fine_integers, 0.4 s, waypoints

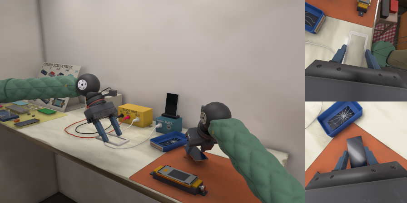R 796 165 905, 19 58 -79, 95 -30 0, 48. L 550 342 950, 20 -52 -83, -93 -37 0, 58. Camera 234 -439 1297, 51 82 -25, 85 -53 0
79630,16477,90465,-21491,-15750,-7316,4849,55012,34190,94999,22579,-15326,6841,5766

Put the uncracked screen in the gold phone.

74581,13713,93361,-19115,-17870,-6485,3966,54979,34194,95014,22574,-15326,6850,4800
